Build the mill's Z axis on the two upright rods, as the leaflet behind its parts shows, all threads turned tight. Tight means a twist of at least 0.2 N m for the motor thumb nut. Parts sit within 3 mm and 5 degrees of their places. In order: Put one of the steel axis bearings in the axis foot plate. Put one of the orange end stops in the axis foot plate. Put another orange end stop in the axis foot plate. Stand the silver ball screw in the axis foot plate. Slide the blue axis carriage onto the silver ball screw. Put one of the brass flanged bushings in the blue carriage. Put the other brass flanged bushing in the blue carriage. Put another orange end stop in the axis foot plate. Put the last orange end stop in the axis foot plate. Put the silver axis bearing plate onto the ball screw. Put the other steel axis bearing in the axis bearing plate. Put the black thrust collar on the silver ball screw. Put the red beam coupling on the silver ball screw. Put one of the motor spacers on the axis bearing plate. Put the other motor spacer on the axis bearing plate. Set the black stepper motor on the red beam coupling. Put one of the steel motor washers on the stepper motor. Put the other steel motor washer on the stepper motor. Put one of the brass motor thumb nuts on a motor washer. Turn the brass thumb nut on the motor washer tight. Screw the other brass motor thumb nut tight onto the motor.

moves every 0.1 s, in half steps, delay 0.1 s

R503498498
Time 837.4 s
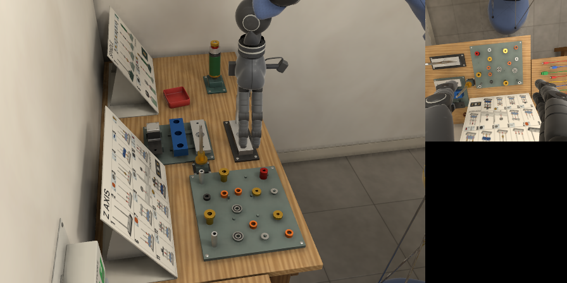C540 R526659470500600501500501400152t500408677i515590678m485590678e592550556

B500498501
B499492502
R502496499 B497484505
B496476507
B495468509
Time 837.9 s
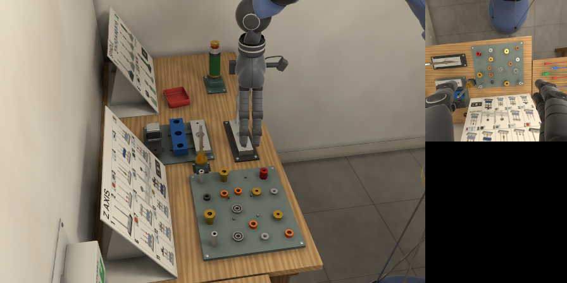C540 R527659473500600501502501400152t500408677i515590678m485590678e592550561

B494461511
B492455513
B492451514
B492447515
B491445516
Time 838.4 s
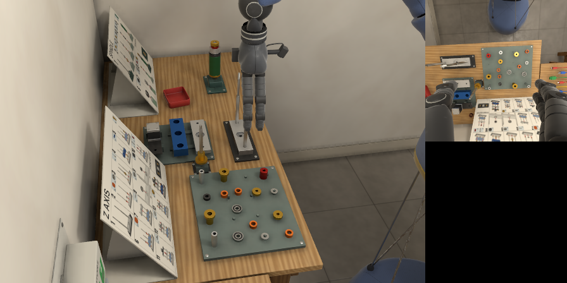C540 R529659490500600501506501400152t500408677i515590678m485590678e590550580

B491443517
B491443517
B491444516
B492447515
B493451514
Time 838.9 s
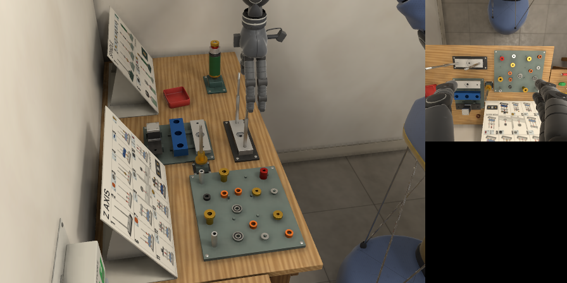C540 R530659509500600501512501401152t500408677i515590678m485590678e585550603

B493456512
B493462511
B495468509
B496476507
B497484504
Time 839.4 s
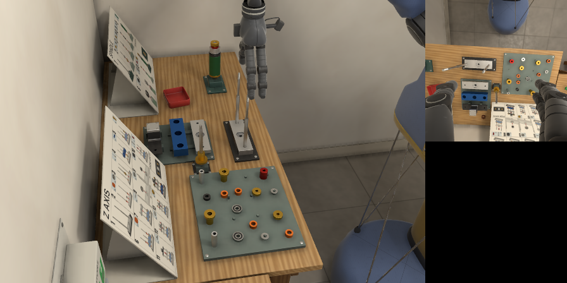C540 R531659522499600500516501401152t500408677i515590678m485590678e582550617

hold
hold
hold
hold
hold
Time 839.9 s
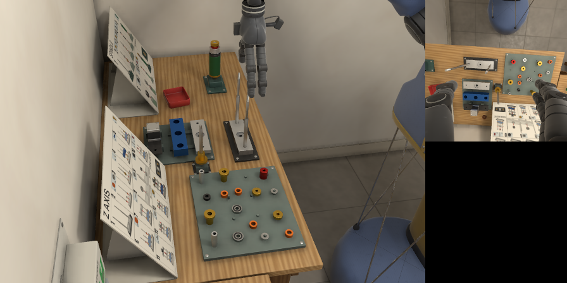C540 R531659522500600501516501401152t500408677i515590678m485590678e582550619

hold
hold
hold
hold
hold
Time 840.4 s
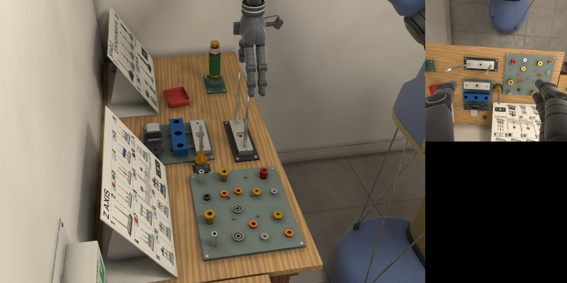C540 R531659523500600501516501401152t500408677i515590678m485590678e582550619

hold
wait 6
R502506489t500502500i500498500m500498500
R501516477500498500500t500511500i500489500m500489500
R498532457500496500500t500512500i500488500m500488500
R496544441500494500500t500510499i500489499m500489499
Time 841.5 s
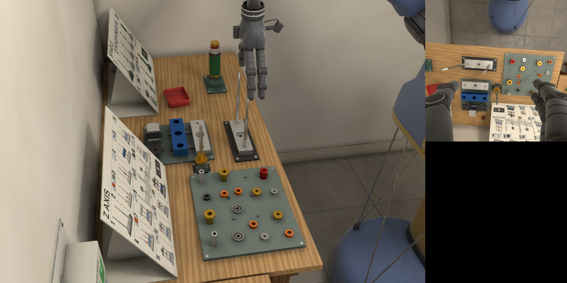C540 R530663518500600500518501402140t500418677i515580679m485580679e579552615

R496554431500492500500t500508499i500490499m500490499e457524442
R495558426500492500500t500507500i500489500m500489500e457526435
R494560425498492501500t500506500i500488500m500488500e456532433
R493560423498492501500t500506500i500488500m500488500e456536433
R494562422498492501500t500507500i500488500m500488500e456538431
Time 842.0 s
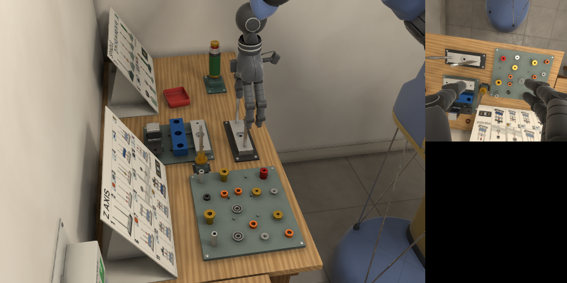C540 R528679499500600501525501403113t500428677i515564678m485564678e568558596

R494560422498492501500t500508500i500488500m500488500e460540430
R494560422498492501500t500509500i500488500m500488500e463542430
R493562423498492501500t500509500i500488497m500488497e464544427
R493562423498492501500t500509500i500488492m500488492e466544428
R494562422498492501500t500509500i500487486m500487486e470546425
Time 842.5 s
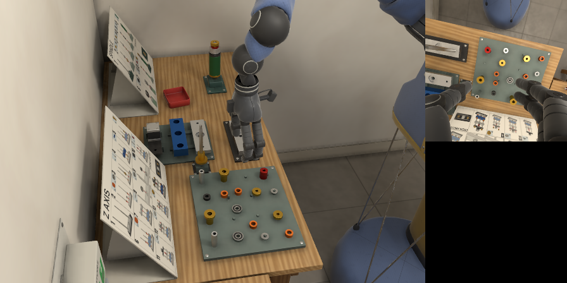C540 R526696479501600501532501405081t500441677i515545675m485545675e559568576

R494560422500492503500t500509500i500488485m500488485e474548425
R494560422500492503500t500510497i500489490m500489490e476550423
R493560423498492501500t500512490i500491495m500491495e478550424
R493562423498492501500t500512486i500497499m500497499e483550423
R494562425498492501500t500512486i500496500m500496500e487552425
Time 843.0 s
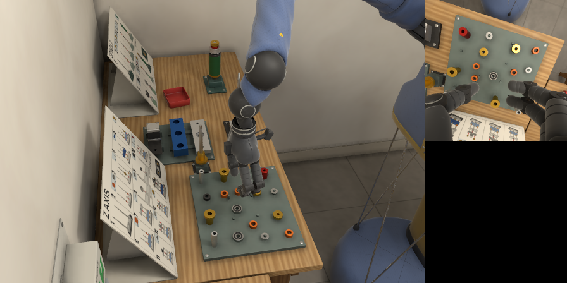C540 R524713458500600501539501408047t500459668i515529660m485529660e554580554

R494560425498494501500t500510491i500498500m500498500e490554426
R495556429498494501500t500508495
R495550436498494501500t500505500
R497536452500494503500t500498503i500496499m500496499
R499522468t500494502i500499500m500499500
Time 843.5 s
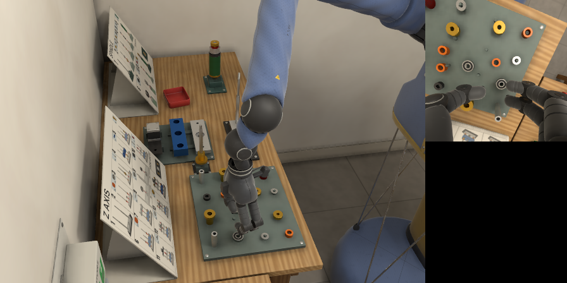C540 R522727441501600501544500410034t500469660i515526660m485526660e553592536

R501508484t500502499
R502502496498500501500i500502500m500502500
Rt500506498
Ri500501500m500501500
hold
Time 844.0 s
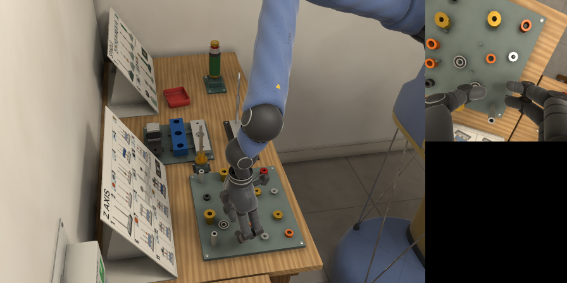C540 R522729439500600500545500411032t500472659i515527660m485527660e553593535

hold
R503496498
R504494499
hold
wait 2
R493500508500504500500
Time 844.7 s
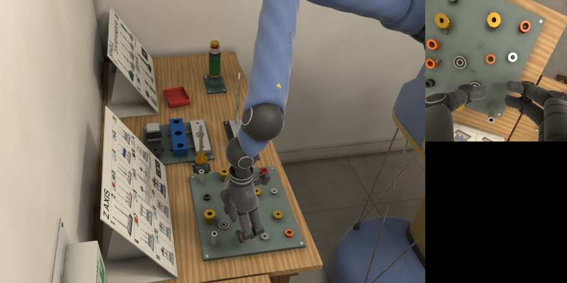C540 R522728439500600500545500411032t500472659i515527660m485527660e553593535

R482500519500508500500
R466500535500512500500e491506524
R457500547500516500500
R463498540500516500500
R476500528500512500500
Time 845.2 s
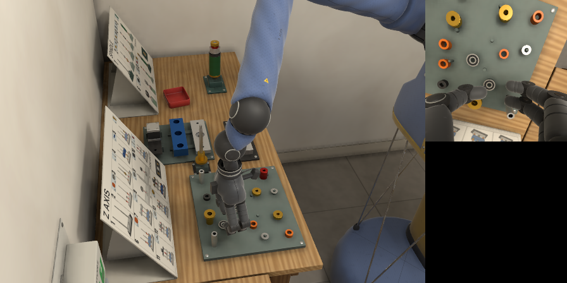C540 R514729448500600500534500406032t500472659i515527660m485527660e550594542

R490498513
hold
R502496499
hold
R502500499
R503512498
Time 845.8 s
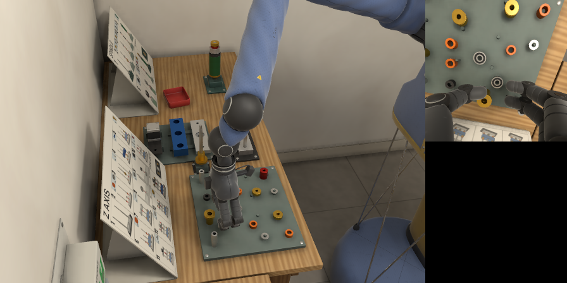C540 R512729450500600500532500405032t500472659i515527660m485527660e549595543

R506524498
R506536498
R503538498
R503532498e495524486
R503520498
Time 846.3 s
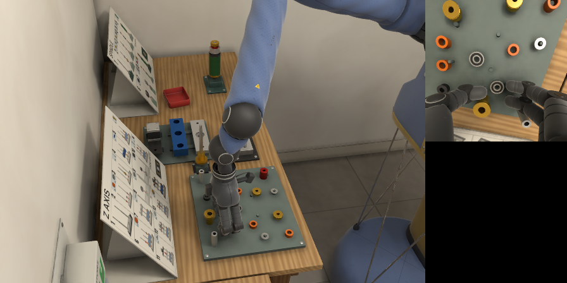C540 R512737449500600500532500405032t500472659i515527660m485527660e548600542

hold
hold
hold
Rt500505500i500495500m500495500
hold
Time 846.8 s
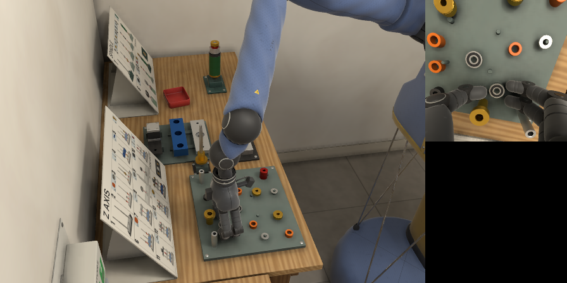C540 R513739449500600500532500405030t500473659i515526660m485526660e548601542

Ri500495500m500495500
Rt500503500i500495500m500495500
Ri500495500m500495500
Rt500503500i500495500m500495500
Rt500498500i500501500m500495500
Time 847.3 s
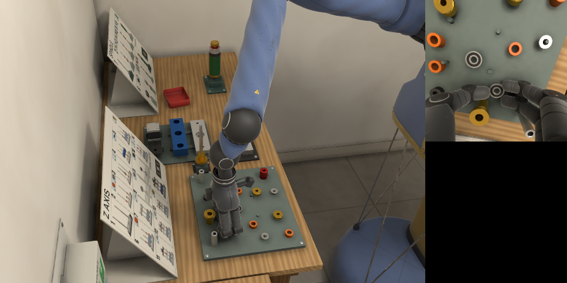C540 R513739449500600500532500405019t500478659i515520661m485518660e548600542

Rt500500499i500499499m500499499
R502500499t500502498i500498498m500499498
Rm500500499
Ri500497499m500499500
Rt500503499
Ri500496499m500498500
Rt500504499m500498499
hold
R502490499i500495498
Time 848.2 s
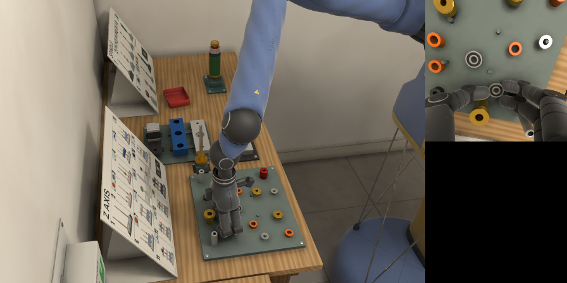C540 R513739449500600500532500405018t500477659i515520660m485517660e548601542

R503478500t500504498m500497499
R504462509500498500500
R506448525500496500500
R510438547500490500500
R515436571500486500500t500505498e511442564
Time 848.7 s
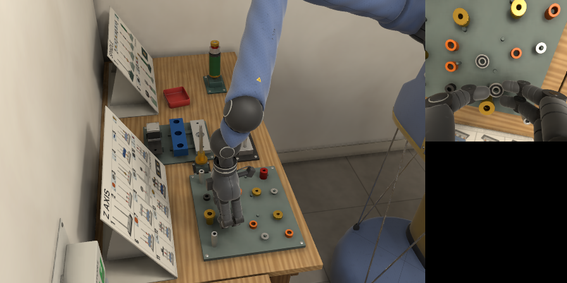C540 R514729455500600500536500407018t500477659i515519660m485517660e549593549

R516434585500484500500
R517432590500482500500t500505497m500497498
R517432590502482499500
R518432588502482499500e526444578
R517434587502482499500e530444577
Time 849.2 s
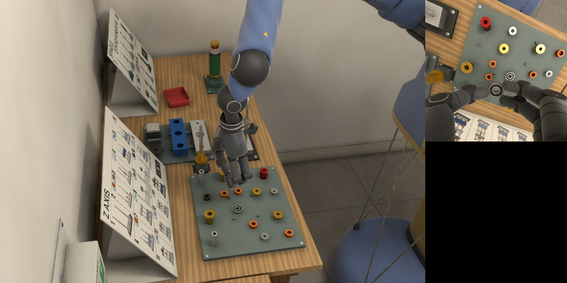C540 R517712478499600499550500413018t500477659i515519660m485517660e554576572

R518434588502482499500e533448578
R517432590502482499500e535452581
R518432588502482499500e535460584
R517432590502482499500e526482595
R516434588502482499500e526488595
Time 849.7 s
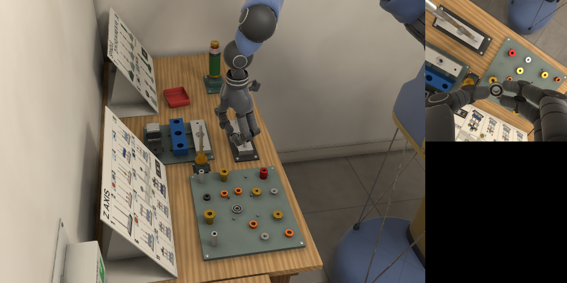C540 R521695502499600499564500423018t500477659i515519660m485517660e563564597

R517434590502484499500e537478587
R518432588502484499500e548468579
R518432588502482499500e543484585
R517432587502482499500e536500588
R515438591502482499500
